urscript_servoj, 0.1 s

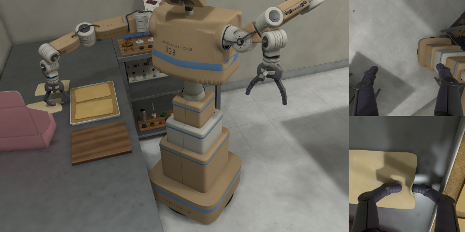R joints 93 40 -115 32 -72 17 -54, 478 -551 1, 8 -6 -100, -76 64 -10, 19, tips 0 -18 130, 0 18 131. L joints 19 132 -4 132 -71 40 -140, 212 458 216, 0 0 -100, 0 -100 0, 126, tips 0 75 146, 0 -74 147. Torso joints 450. Base. Camera 1229 747 904, -65 -47 -60, -55 83 -6
servoj([1.6179, 0.7038, -2.0019, 0.5618, -1.2535, 0.3040, -0.9463]) # right
rq_move(216) # right
set_thumb([0.000, -0.018, 0.130]) # right
set_index([0.000, 0.018, 0.131]) # right
servoj([0.3358, 2.3116, -0.0754, 2.2993, -1.2397, 0.6977, -2.4376]) # left
rq_move(0) # left
set_thumb([0.000, 0.075, 0.146]) # left
set_index([0.000, -0.074, 0.147]) # left
set_torso([0.450])
set_base([0.000, 0.000, 0.0000])

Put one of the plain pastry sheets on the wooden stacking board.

servoj([1.6203, 0.7361, -1.9676, 0.6237, -1.2438, 0.2493, -0.9226]) # right
rq_move(230) # right
set_thumb([0.000, -0.015, 0.130]) # right
set_index([0.000, 0.013, 0.131]) # right
set_base([0.000, 0.000, -0.0002])
